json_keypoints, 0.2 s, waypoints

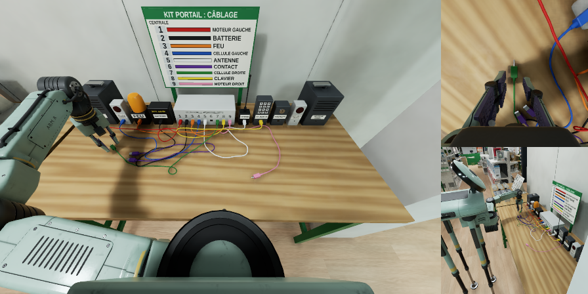R 634 461 45, 5 6 -100, 77 -64 0, 33. Base. Head 0 50. Camera 233 0 505, 64 0 -77, 0 -100 0
{"arm": {"points": [628.1, 453.3, 164.1, 614.3, 478.0, 44.5, 654.7, 444.1, 44.5]}, "base": [0.0, 0.0, 0.000], "head": [0.001, 0.878]}

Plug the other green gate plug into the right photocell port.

{"arm": {"points": [627.9, 454.2, 147.1, 618.0, 475.9, 27.5, 650.9, 448.3, 27.5]}, "base": [0.2, 0.0, 0.000]}
